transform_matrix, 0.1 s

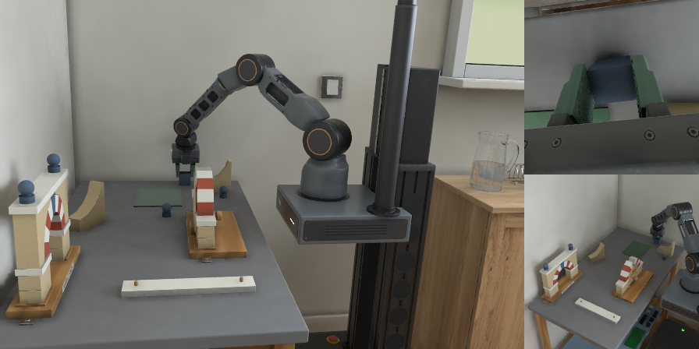R 459 -399 48, 2 -26 -97, -100 -7 0, 39. Base. Camera 504 1375 510, -18 -95 -25, -98 17 5
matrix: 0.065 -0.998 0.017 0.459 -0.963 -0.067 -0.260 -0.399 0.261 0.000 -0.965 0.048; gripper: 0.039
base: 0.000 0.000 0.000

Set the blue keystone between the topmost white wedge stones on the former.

matrix: 0.065 -0.998 0.018 0.459 -0.963 -0.068 -0.261 -0.399 0.262 0.000 -0.965 0.054; gripper: 0.001
